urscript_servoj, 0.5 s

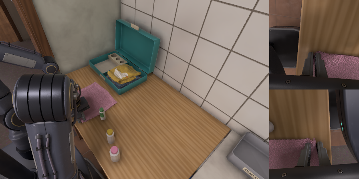R joints -59 32 -3 115 -16 49 -14, 267 64 15, 6 0 -100, -99 14 -6, 15. L joints 13 -4 9 134 -26 48 -79, 287 257 15, 5 -1 -100, 100 -4 5, 4. Torso joints 405. Base. Camera 125 -417 670, 52 48 -71, 70 -72 3
servoj([-1.0247, 0.5658, -0.0495, 2.0037, -0.2864, 0.8589, -0.2399]) # right
rq_move(221) # right
servoj([0.2270, -0.0629, 0.1654, 2.3413, -0.4453, 0.8386, -1.3873]) # left
rq_move(245) # left
set_torso([0.405])
set_base([0.000, 0.000, 0.0000])

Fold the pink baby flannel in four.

servoj([-1.0251, 0.5724, -0.0486, 2.0021, -0.2848, 0.8634, -0.2395]) # right
rq_move(238) # right
servoj([0.2271, -0.0596, 0.1662, 2.3474, -0.4551, 0.8352, -1.3747]) # left
set_base([0.000, 0.000, 0.0002])
